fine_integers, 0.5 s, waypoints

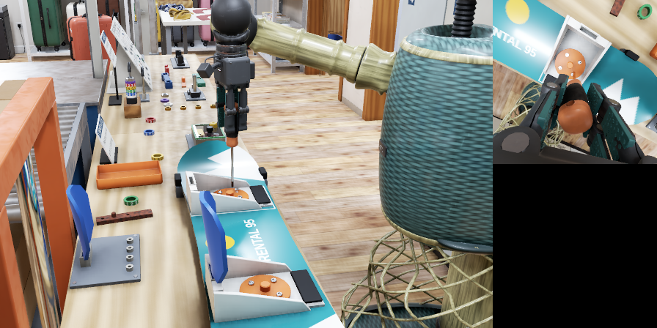R 573 90 229, 0 0 -100, 39 -92 0, 30. Base. Camera 570 1203 600, -2 -92 -39, -100 2 0
57339,9022,22905,30753,6262,-33,3003,0,0,0

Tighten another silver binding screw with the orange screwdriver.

56730,8845,22918,24977,19018,-103,2137,5,2,-2
